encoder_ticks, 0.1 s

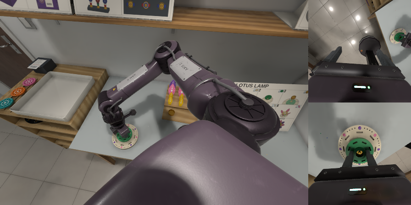R joints 82 30 -113 100 -64 -12 -109, 418 -117 60, 0 -1 -100, -100 6 0, 38. L joints -19 137 34 113 -76 43 141, 428 279 422, 0 0 -100, 0 -100 0, 110. Torso joints 814. Base. Head -45 54. Camera 108 -52 716, 42 -42 -81, -71 -71 0
2979,2395,764,3181,1315,1913,812,38,1833,3610,2438,3329,1186,2532,3647,110,814,0,0,2048,1536,2657

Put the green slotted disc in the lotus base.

2976,2393,763,3178,1317,1913,810,28,1833,3609,2438,3329,1186,2532,3647,110,814,0,0,2048,1536,2657
